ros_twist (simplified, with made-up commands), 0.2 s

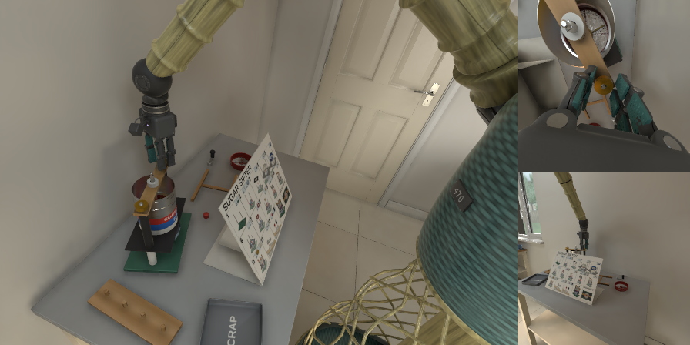R 858 -116 264, 1 1 -100, 90 -44 0, 35. Base. Camera 488 408 720, 12 -78 -61, -96 -26 14

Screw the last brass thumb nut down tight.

twist: {linear: {x: -0.001, y: 0.002, z: -0.001}, angular: {x: 0.00, y: 0.00, z: 1.37}}
gripper: {position: 0.035}
cmd_vel: {linear: {x: 0.000, y: 0.000}, angular: {z: 0.00}}
